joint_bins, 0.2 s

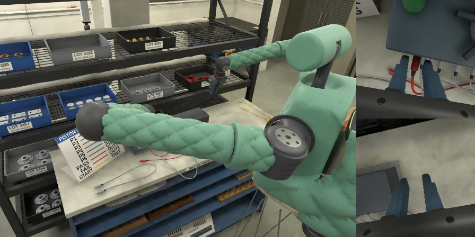R joints 112 73 -120 125 -105 75 -104, 656 -414 211, 24 -9 -97, -37 -93 -1, 23. L joints 102 36 -124 109 -101 53 -126, 761 117 90, 21 -9 -97, -37 -93 0, 23. Torso joints 788. Camera -20 901 957, 49 -68 -55, -80 -60 3

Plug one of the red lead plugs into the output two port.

128 128 128 128 128 128 128 52 135 130 128 134 132 134 139 53 128
